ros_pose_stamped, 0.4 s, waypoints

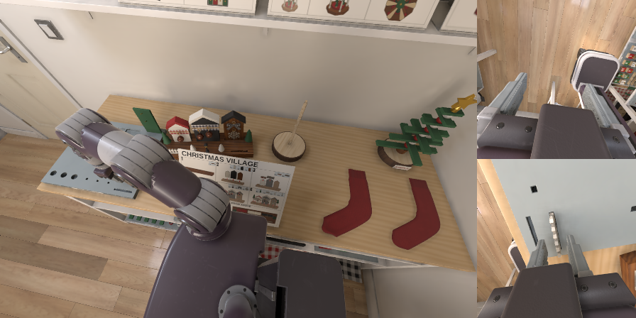R 526 -339 79, 1 -1 -100, 0 -100 1, 34. L 301 454 208, 0 0 -100, 0 -100 0, 94. Base. Head -80 59. Camera -45 -66 836, 9 -51 -86, -98 -17 0
right_pose: {position: {x: 0.5258, y: -0.3387, z: 0.0786}, orientation: {x: 1.000, y: -0.001, z: 0.006, w: 0.004}}
right_gripper: {position: 0.0343}
left_pose: {position: {x: 0.3006, y: 0.4540, z: 0.2081}, orientation: {x: 1.000, y: 0.000, z: -0.001, w: 0.001}}
left_gripper: {position: 0.0940}
base: {forward: 0.0000, left: 0.0000, turn_left: 0.000}
head: {pan: -1.396, tilt: 1.029}

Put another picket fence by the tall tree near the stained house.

right_pose: {position: {x: 0.5281, y: -0.3377, z: 0.0422}, orientation: {x: 1.000, y: -0.001, z: 0.005, w: 0.000}}
left_pose: {position: {x: 0.3007, y: 0.4539, z: 0.2081}, orientation: {x: 1.000, y: 0.000, z: -0.001, w: 0.000}}
base: {forward: -0.0001, left: 0.0000, turn_left: 0.000}
